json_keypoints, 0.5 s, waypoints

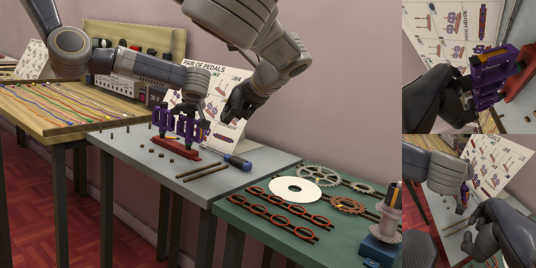R 353 -278 179, -30 36 -88, 78 63 0, 5, tips 17 33 106, 18 61 108, 7 43 74, -10 40 66, -22 39 60. L 467 -23 130, 1 84 -54, -100 3 4, 11, tips 18 -29 107, 18 -65 108, 6 -44 66, -10 -41 59, -22 -41 53. Base. Camera -272 -741 390, 73 61 -30, 66 -74 9
{"right": {"points": [388.9, -321.4, 285.2, 343.8, -285.5, 179.2, 363.0, -269.8, 179.3], "thumb": [17.1, 32.7, 106.3], "index": [18.1, 61.5, 107.9], "middle": [6.6, 43.5, 73.9], "ring": [-9.8, 40.1, 66.1], "little": [-21.5, 38.9, 59.8]}, "left": {"points": [466.4, -124.1, 194.8, 451.8, -22.5, 130.8, 482.6, -23.5, 129.6], "thumb": [17.8, -28.7, 106.7], "index": [17.5, -64.7, 108.1], "middle": [6.4, -44.4, 66.5], "ring": [-9.8, -41.3, 59.2], "little": [-22.3, -41.4, 52.8]}, "base": [0.0, 0.0, 0.000]}

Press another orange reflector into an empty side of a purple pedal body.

{"right": {"points": [388.9, -321.4, 285.3, 343.4, -286.0, 179.3, 363.0, -270.0, 179.3], "index": [17.8, 60.9, 107.8], "middle": [6.6, 43.5, 74.1], "ring": [-9.9, 40.1, 66.0], "little": [-21.2, 38.9, 59.1]}, "left": {"points": [466.6, -110.5, 217.8, 454.0, -24.2, 134.3, 480.3, -25.2, 133.5], "thumb": [17.4, -32.9, 106.3], "index": [17.7, -61.0, 107.8], "middle": [6.4, -43.6, 74.2], "ring": [-9.8, -40.5, 66.1], "little": [-21.5, -39.0, 59.3]}, "base": [-0.1, 0.0, 0.000]}
